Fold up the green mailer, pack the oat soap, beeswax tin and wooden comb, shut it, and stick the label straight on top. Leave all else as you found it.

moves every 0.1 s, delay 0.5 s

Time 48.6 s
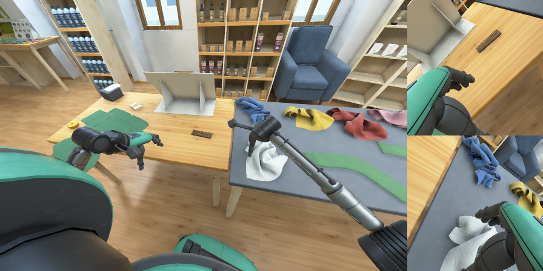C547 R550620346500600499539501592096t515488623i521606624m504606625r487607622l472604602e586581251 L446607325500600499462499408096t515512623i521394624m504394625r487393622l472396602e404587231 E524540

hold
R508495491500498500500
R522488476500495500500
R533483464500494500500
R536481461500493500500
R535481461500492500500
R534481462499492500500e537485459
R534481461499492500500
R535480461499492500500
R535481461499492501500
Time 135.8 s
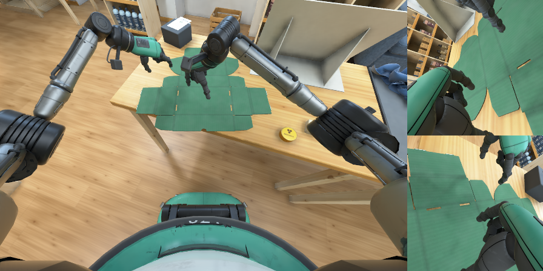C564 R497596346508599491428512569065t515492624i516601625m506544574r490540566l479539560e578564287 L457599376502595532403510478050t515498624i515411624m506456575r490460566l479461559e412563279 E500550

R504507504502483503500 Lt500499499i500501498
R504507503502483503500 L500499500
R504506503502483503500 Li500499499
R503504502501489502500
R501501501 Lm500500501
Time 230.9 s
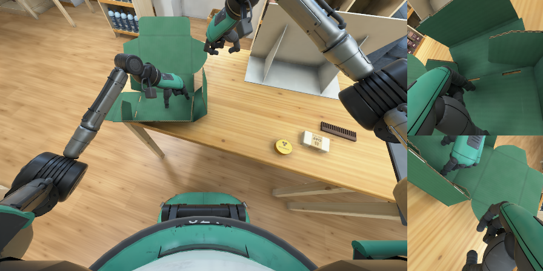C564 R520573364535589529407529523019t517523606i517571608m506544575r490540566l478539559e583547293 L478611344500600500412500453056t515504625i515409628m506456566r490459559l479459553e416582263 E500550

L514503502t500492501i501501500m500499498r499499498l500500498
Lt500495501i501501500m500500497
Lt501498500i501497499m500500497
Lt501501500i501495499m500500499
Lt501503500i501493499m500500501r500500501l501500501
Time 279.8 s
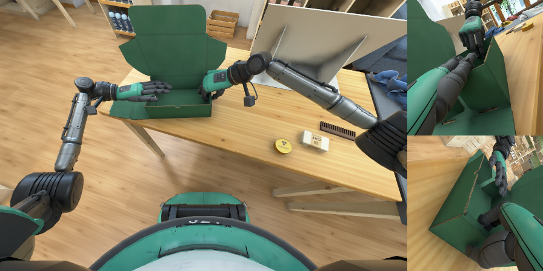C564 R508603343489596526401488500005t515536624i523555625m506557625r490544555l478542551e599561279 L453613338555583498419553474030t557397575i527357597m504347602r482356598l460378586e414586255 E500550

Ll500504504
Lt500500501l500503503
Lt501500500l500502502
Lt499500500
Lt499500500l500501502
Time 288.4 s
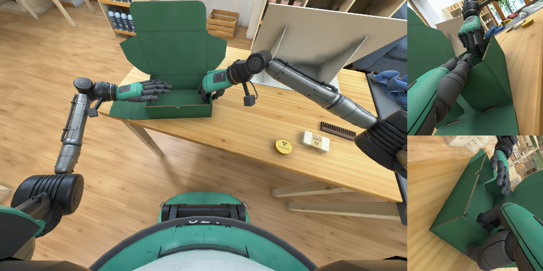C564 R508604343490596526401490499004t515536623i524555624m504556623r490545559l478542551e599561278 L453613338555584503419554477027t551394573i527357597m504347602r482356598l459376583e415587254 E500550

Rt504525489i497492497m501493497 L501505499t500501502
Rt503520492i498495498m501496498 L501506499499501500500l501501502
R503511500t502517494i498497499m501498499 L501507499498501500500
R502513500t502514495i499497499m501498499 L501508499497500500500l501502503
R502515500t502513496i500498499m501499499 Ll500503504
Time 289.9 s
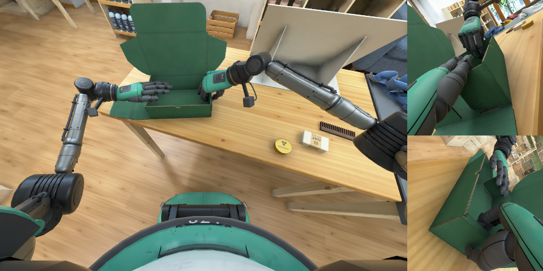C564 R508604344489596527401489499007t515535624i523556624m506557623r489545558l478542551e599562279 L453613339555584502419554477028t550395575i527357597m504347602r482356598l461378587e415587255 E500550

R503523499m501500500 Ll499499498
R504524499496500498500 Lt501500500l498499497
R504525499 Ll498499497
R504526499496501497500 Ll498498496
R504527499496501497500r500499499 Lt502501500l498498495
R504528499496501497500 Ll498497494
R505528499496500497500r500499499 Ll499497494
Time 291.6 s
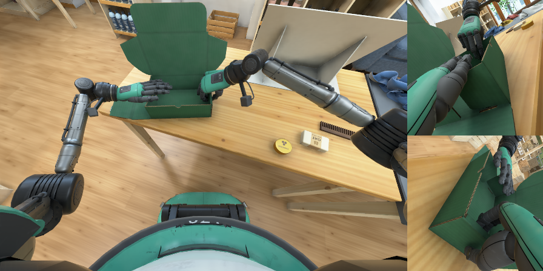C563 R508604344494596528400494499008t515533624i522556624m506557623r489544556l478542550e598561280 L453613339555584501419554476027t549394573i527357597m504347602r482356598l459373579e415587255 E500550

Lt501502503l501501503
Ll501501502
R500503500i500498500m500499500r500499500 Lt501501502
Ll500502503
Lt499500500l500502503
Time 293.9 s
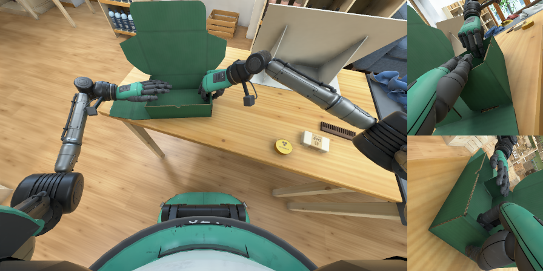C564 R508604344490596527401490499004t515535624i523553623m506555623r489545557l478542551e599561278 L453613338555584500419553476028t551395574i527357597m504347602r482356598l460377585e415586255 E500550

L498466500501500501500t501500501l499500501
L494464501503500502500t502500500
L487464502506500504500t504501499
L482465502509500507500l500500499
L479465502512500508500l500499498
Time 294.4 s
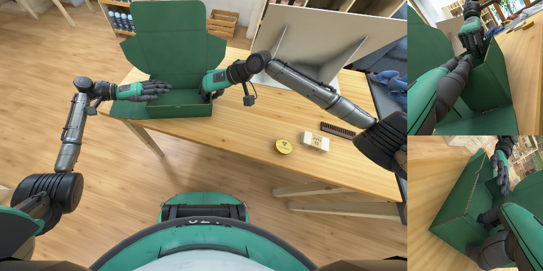C564 R508604344490596527401490499003t515536624i523553623m506555623r489544556l478542551e599561278 L453610338555584500419553476028t551395574i527357597m504347602r482356598l461377585e414586254 E500550

L479465503512500508500l500500499
L479466503512500508500t501500500
L480468503511500508500
L486479502508500506500
L494491502
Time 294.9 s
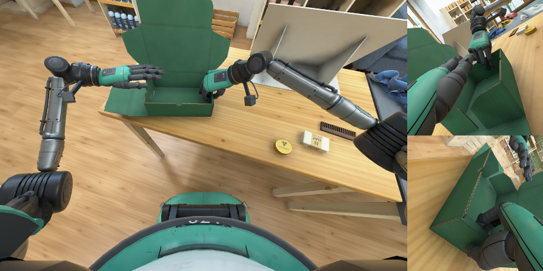C564 R509604344489596526401489499003t515536624i524554623m506555623r489544556l478542551e599562278 L448594338550587507416550480029t554396574i527357597m504347602r482356598l460377586e409583254 E500550

hold
hold
hold
Lt502501501i500501501
Lt517515509i499508509m501505505r500506506l500501501
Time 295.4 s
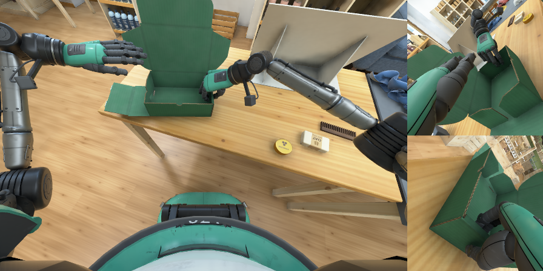C564 R509604344489596526401489500003t515536624i524554623m506555623r489544556l478542551e599562278 L438578340537590525409541489029t556396574i527357597m504347602r482356598l460377585e403578255 E500550

Lt522543527i499518517m501517514r502540522l502515513
Lt505572543i497533524m502533520r505586510l510559516
Lt465591543i498525517m501537517r507595468l517580489
Lt441579525r506564448l515565463
Li500507504m500516504l512528460
Lt477522498i500506502l506503479
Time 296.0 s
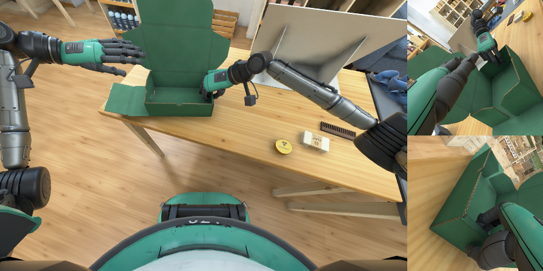C564 R509604344489596526401489500003t515536624i524554623m506555623r489544556l478542551e599562278 L438578340537590525409541489032t564402578i526361602m505349605r482359601l460378585e403578255 E500550

Lt492509497r500500496
R500512498 Lt495503499l501499497
R500514498 Lr500500499l500500499
R500517498 Ll500500499
R500519498
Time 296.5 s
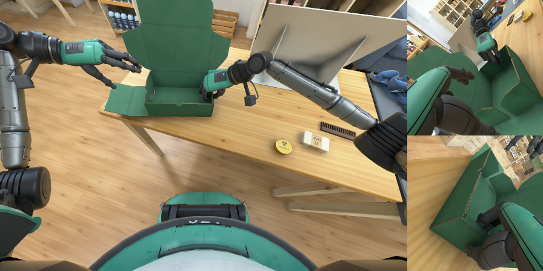C564 R509604344489596526401489500003t515536624i524554623m506555623r489544556l478542551e599562278 L438578340537590525409541489096t521507625i524390623m506391625r490460569l478461564e403578255 E500550

R500521498
R500524498
R500525498
hold
hold
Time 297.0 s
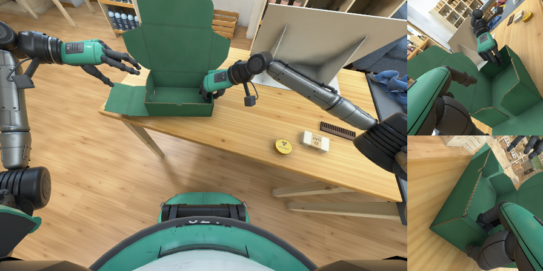C564 R509604344488596527401488500003t515536624i524554623m506555623r489544555l478542551e599562278 L438578340537589525409541489096t515512623i524398626m506393626r490460566l478461560e403578255 E500550

hold
Rt504533483i497490495m499490495
Rt503526489i498493497m500494497r501500500l500500499
Rt502518493i499497499m500497499
Rt501514496i500499500m500499500
Rt501511497i500501501m500501501r500500501
Rt500509498i500502501m500502501
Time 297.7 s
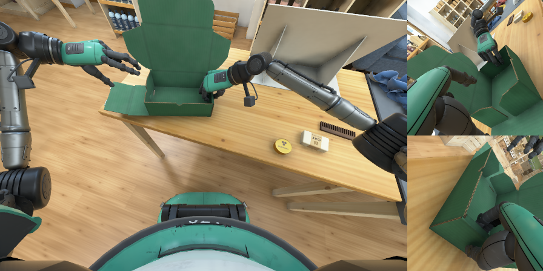C564 R508604344488596527401488500003t515536624i524553623m506554622r489544555l478542551e599562278 L438578340537589525409541489096t515512623i524398626m506393626r490460566l478461560e403578255 E500550

Rt501507498m500502501l501500501
Rt501506498i500502500m500502501r500500504l501500502
Rm500502501r500499505
Rt500505499l501499503
Ri500501501r500499506
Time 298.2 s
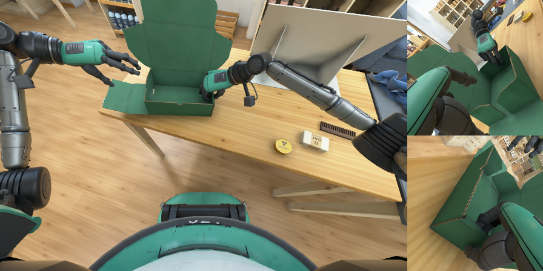C564 R509605344489596527401488500005t515534624i523554624m506555623r490543553l478542550e598562278 L438578340537589525409541489096t515512623i524398626m506393626r490460566l478461560e403578255 E500550

Rt500505499m500501500r500499507l501499503
Rr500499507
Rt500505499i500501500r500499507
Rr500499507l500500501
R500502502500500500500l500500501
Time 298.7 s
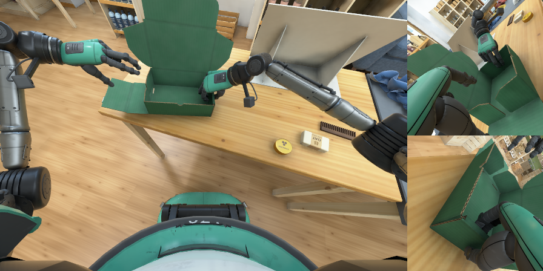C564 R508605344488596527401488500009t515533624i523557624m506558624r490543553l478541552e599562278 L438578340537589525409541489096t515512623i524398626m506393626r490460566l478461560e403578255 E500550

hold
R500503503t501504499r500499505
Rr500499502
hold
R500505500498500500500t501508498i500497500m500498500l501499501
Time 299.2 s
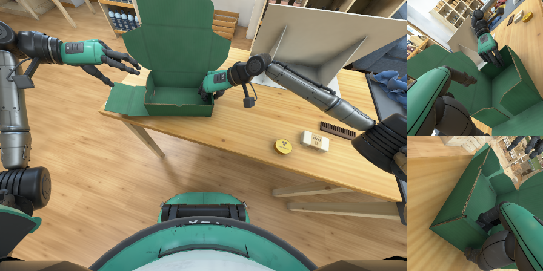C564 R508605344488595528401488499011t514532625i523558625m506559624r490543555l478540555e599562278 L438578340537589525409541489096t515512623i524398626m506393626r490460566l478461560e403578255 E500550

R501505499497500499500t502520493i499491497m500492497l501500500
R501505498496500499500t504532485i498485494m499486493r500500499l501500499
R502506497495500499500t505536481i497484493m499485492r500501497l501501498
R502506496495500499500t506536481i497484493m499484492l500501498
Rr500501498l500500498
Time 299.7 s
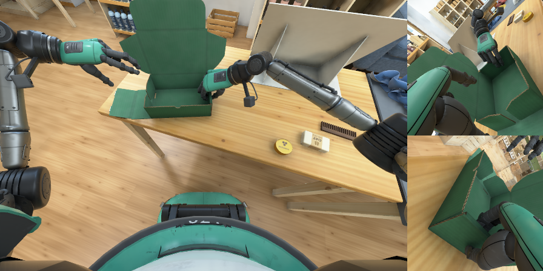C564 R508604344488595529401488499009t515534624i523558625m506559624r490541561l478540555e599562277 L438578340537590525409541489096t515512623i524398626m506393626r490460566l478461560e403578255 E500550

R504506498r500500498l500500498 L501504502t500499500i500498499m500501499
R513506499l500501498 L502513506500502501500t500495502i500501500m500504500r500500499l501500499
R523506499498501499500r500500498l500501498 L504522510500503502500t500498501i500499500r500499500l501500500
R529506500499502499500 L506526513501504503500t500498501
R530506501499503500500 L506523512501503503500m501502500
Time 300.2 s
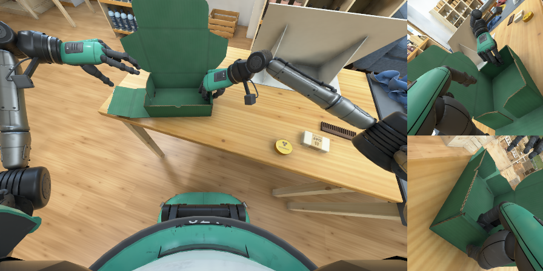C564 R509604344489596525401489499003t514537624i522555624m505556624r490543558l479541554e598562278 L438578340537590524409541489096t515512623i524398626m506393626r490460566l478461560e403578254 E500550

R530506501 L503514507
R529506501499502499500
R529506501499502499500 L500501501500500500500
R527506501
R518506501
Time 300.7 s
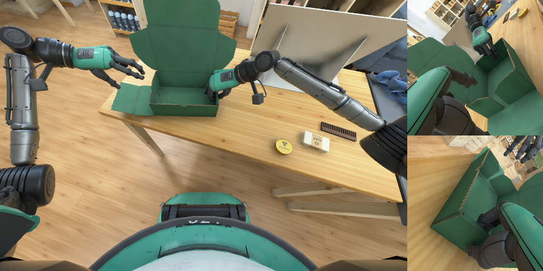C564 R515604343490597524401489500003t515538624i523556625m506556624r490543556l478542551e602561275 L439585343536590523408539492096t515509624i523400626m506397626r490460566l479461560e405578257 E500550

L501500500
hold
hold
hold
hold
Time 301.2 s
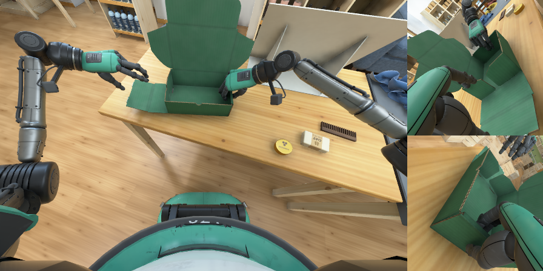C564 R529604344490597524401489504003t515538624i523556625m506556624r490543556l478542551e609559270 L440589345535591523408538494095t515508624i524398626m507398625r490459566l479461560e406578258 E500550

L500500500
L500499500
hold
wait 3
R503509500
R503512500
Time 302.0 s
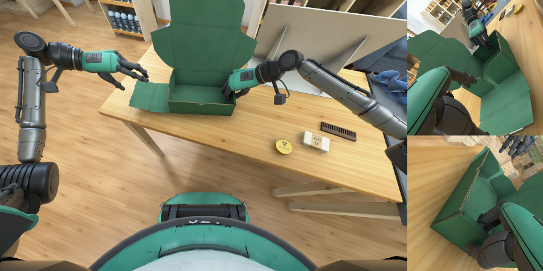C564 R530604344490597524401489504003t515538624i523556625m506556624r490543556l478542551e609559269 L440589345535591523408538494095t515508624i524398626m507398625r490459566l479461560e406578258 E500550

R503514500
R502515500
R502515500498501499500
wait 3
R502517500498500497500
R500519500498500494500
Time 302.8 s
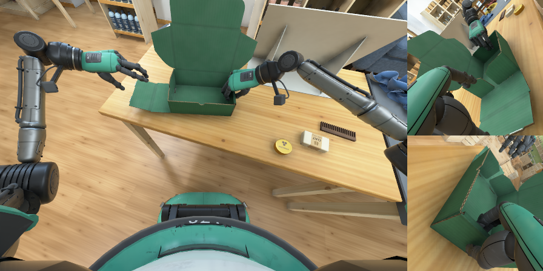C564 R530604345490596525401489504003t515538624i523556625m506556624r490544556l478542551e609559270 L440588345535591523408538494095t515508624i524398626m507398625r490459566l479461560e406578258 E500550

R499520500498500492500
R498520500497500491500
R500520500497500493500
hold
hold
hold
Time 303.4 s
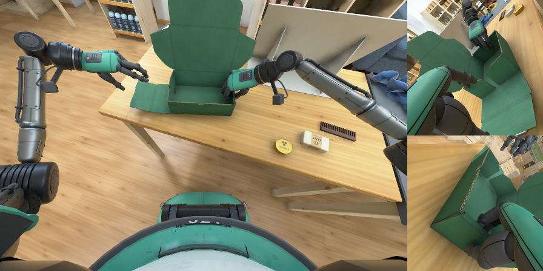C564 R529604345494597525400493504003t515538624i523555624m506556623r490544555l478542551e608559271 L440588345535591524408538494095t515508624i524398626m507398625r490459566l479461560e406578259 E500550

hold
L499521505500501501500t500499500
L498541506500502501500t500497500i500501500m500502500
L501546505499502496500t500497500i500503500m500504500
L506534504500501491500t500495500i500502500m500505500
L517518502500500492500i500499499m500505500
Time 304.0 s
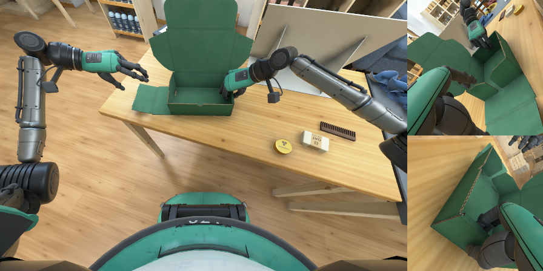C564 R529605345500597525400499504003t515537624i523555624m506556623r490543555l478542551e607558273 L440588345535591523408538494095t515508624i524398626m507398625r490459566l479461560e406578259 E500550

L526503501500500496500t500495500i501499498m500505500
L527484501500500500500t500498501i501498499m499500500
L524473502500500503500t501489502i500497499m500503500r500500498l500500499
L523467502500500504500t501477502i499503502m500508500r500500497l500500497
L525468501499500503500t501472500i499507502m500512499
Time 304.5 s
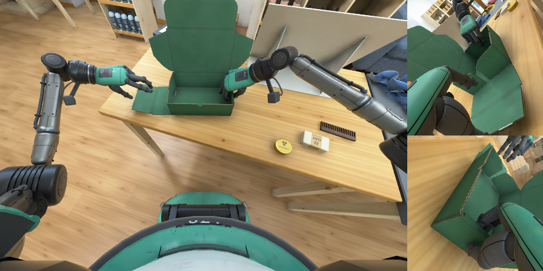C564 R529605345500597525400499504003t515537624i523555624m506556623r490543555l478542551e607558273 L441603346541589523410542496087t515505624i523404627m507401625r490459566l479461560e409581258 E500550

L527470501499500500500t502468497i499513503m500514499r500500497l501500497
L529474502500500496500r500500497l501499498
L531479502500500491500t502484497i500507501l501499498
L533485501500500488500t500507501i501486497m500500501r500500504l500501504
L535492501500500485500t499510501i501490496m500499501
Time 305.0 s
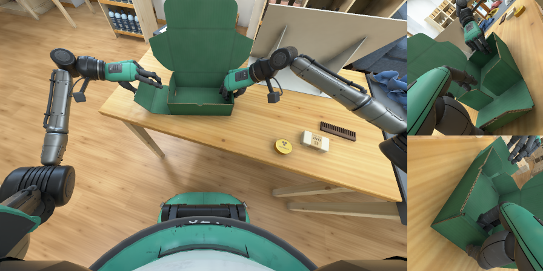C564 R529605345500597525400499504003t515537624i523555624m506556623r490543555l478542551e607558273 L452595346541588523410543496076t515496626i523402626m506407625r490459565l479461559e411582259 E500550

L535498501500500484500i501495497m500502501
L533504502500500484500i500505498m500503500l500500501
L525508502500500486500i500509499m500505500
L501505502t500501500i500510500m500503500
L475500502500500497500t501501500i500512500m500504500
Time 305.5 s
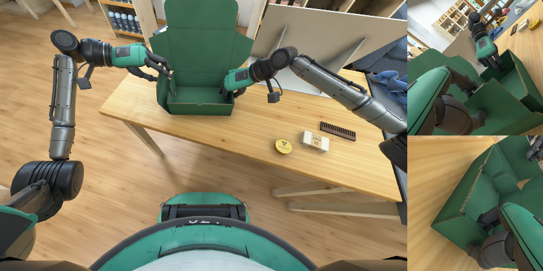C564 R529605345500597525400499504003t515537624i523555624m506556623r490543555l478542551e607558273 L467582346548585523413550496036t516468623i523413629m506421625r490460562l479460556e416583262 E500550

L459497503i500512500
L455498503500500501500t501494499i500502500m500504499r500500499l500500499
L455500503t502480495i500505499m500510497r500500497l500500498
L453503503l501500497
L453506503i500505499m500507498r500500497
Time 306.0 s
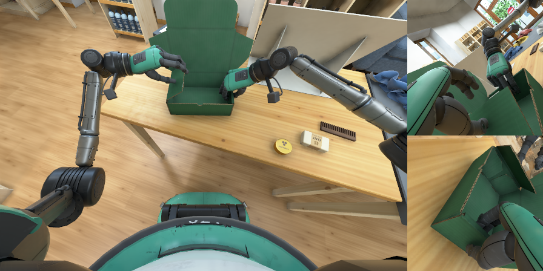C564 R529605345500597525400499504003t515537624i523555624m506556623r490544555l478542551e607558273 L480581345566571524427569496043t514478624i523414625m506424625r490460566l479461560e425589259 E500550

L453509503t500495500i500504500m500504500r500500497l501499497
L454512504500500501500t500497500i499504500m500504500r500500497
L457514504500500502500t500499501m500503500r500500497l500500498
L473511503t499516504i500502501m500493503r500500505l500500504
L489505502i501501501m500492503
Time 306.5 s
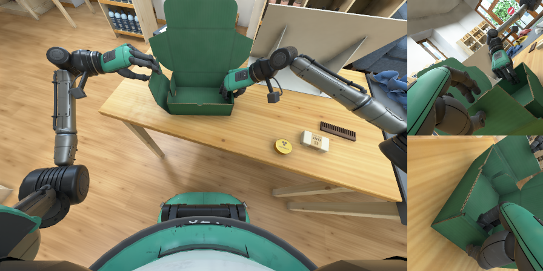C564 R529605345500597525400499504003t515537624i523555624m506556623r490544555l478542551e607558273 L455581345566571524427568497016t516462620i523426625m506435623r490460563l479461557e415584259 E500550

Lm500493502r500499504l500499503
L501501502499500501500r500500502l500500502
hold
hold
L496518506500501495500t500505500i500496500m500496500
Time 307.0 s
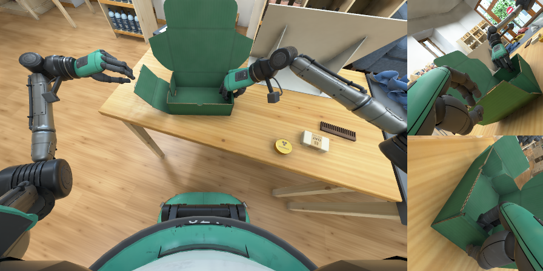C564 R529605345500597525400499504003t515537624i523555624m506556623r490543555l478542551e607558273 L437585346565572524426568497012t516461621i523430625m506438623r490460561l479461555e410580260 E500550

L494532508500501490500t500510500i500490500m500490500
L507531507499501490500t500514500i500487500m500487500
L524518504500500495500
L537510502500500498500
L540507501500500498500m500498500
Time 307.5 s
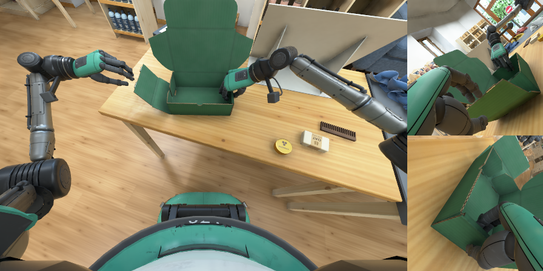C564 R529605345500597525400499504003t514537624i523555624m506556623r490543555l478542551e607558273 L436585346565573524426567497029t515475624i524431626m506431625r490460566l479461560e410580260 E500550

L539504501499500498500
L538501501
L536497501500500499500
L534494502500500498500
L531494502500500500500i500499500
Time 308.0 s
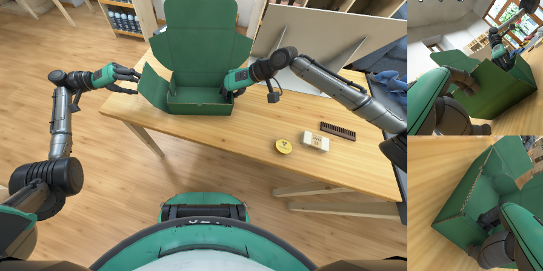C564 R529605345500597525400499504003t514538624i523555624m506556623r490543555l478542551e607558273 L443595347573564523434575498056t515489624i524418626m506418625r490460566l479461560e416583262 E500550

L529495502500500502500t500499500i500500499
L525497501499500506500i500499500m500501500
L521501502499500509500e498500498
L513502502
L506503502500500503500i501499500
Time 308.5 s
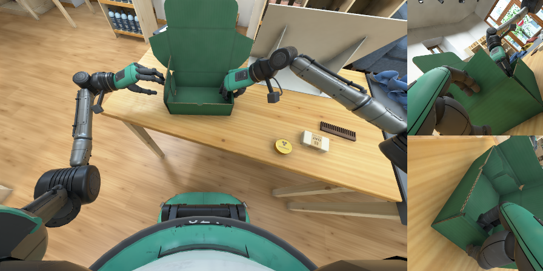C564 R529605345500597525400499504003t514537624i523555624m506556623r490543555l478542551e607558273 L461594347575562523436577498057t515490624i524418626m506417625r490460566l479461560e423589259 E500550

hold
hold
hold
L503503500501498508500t500499500i500501500m500501500
L505503498503497515500t500491499i500505500m500504499r500500499l500500499
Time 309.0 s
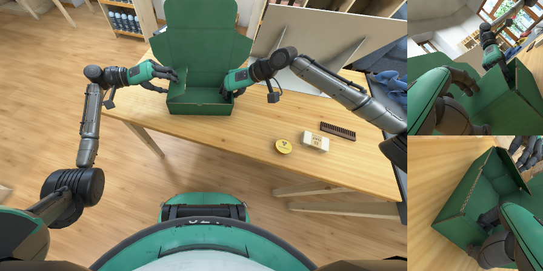C564 R529605345500597525400499504003t514537624i523555624m506556623r490543555l478542551e607558273 L472593347569569523430571498056t515489624i523418625m506418625r490460566l479461560e425589258 E500550

L506503496504496519500t501479497i499511499m500510498r500500497l500500497
L506504496504496520500t502475496i499514499m500512498l501500497
L506506497503497520500t502477495i499514499m500512498r500500497
L507506499502499519500t502486497i500508499m500504499r500500497l501500498
L508506500500500519500t503490498i500506499m500503500l500500498
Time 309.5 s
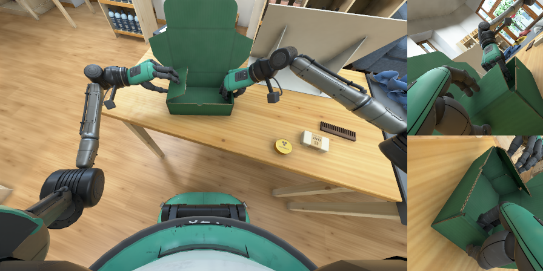C564 R529605345500597525400499504003t514537624i523555624m506556623r490543555l478542551e607558273 L473593347566571524427569497056t515489624i524417625m506418625r490460566l479461560e425590258 E500550

L509507500499500520500t503496500i500502500m500499501
L508508501498500520500t501498500i500499501r500500501l500500501
L507509501498500520500t503502501i501496501m500497502r499500505l500500504
L505511502498500520500t503496500i501500500m500499501r499500504l500500503
L504510502499500518500t503489499i500504500m500502500r500499500l500499500
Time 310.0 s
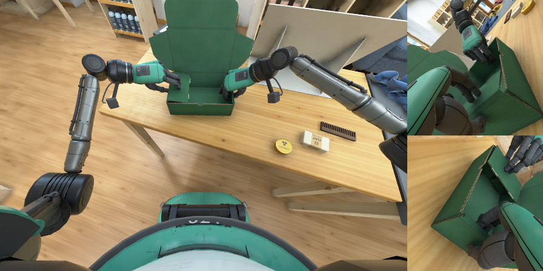C564 R529605345501597525400500504003t514537624i523555624m506556623r490543555l478542551e607558273 L473595345538587532409541496029t513475623i523428625m506432623r491460563l479461557e419588255 E500550

L501508503499500514500t503479495i499509498m500508497r500500497l500500497
L500506502499500510500t504469490i499514497m499512496r500500497
L500506503499500508500t505465486i499516495m499514494r500500497l501500498
L501506502499500506500t505466486i499514496m499513496r500500497l501499498
L502506502498501503500t505467486i499510497l501499498
